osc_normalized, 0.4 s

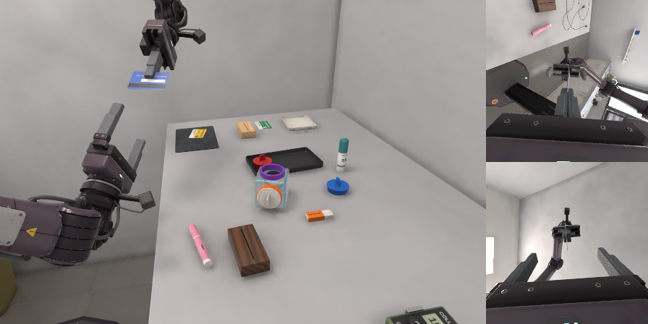R 375 -15 226, 45 71 54, 20 50 -84, 110. L 439 92 307, -39 -74 -54, -20 -50 84, 0. Base. Camera 410 -650 446, 27 85 -46, 95 -32 -4

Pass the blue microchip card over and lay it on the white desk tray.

[0.003, 0.007, -0.001, 0.004, -0.001, 0.000, -1.00, 0.003, 0.007, -0.002, 0.000, 0.000, 0.000, 0.99, 0.098, 0.372, -0.221]
